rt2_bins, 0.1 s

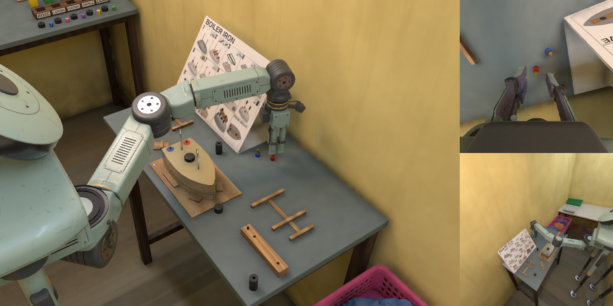R 853 125 66, 0 0 -100, 33 94 0, 36. Base. Camera 122 -726 1023, 41 62 -67, 83 -55 0

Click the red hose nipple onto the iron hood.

0 128 128 125 128 128 128 178 128 128 128
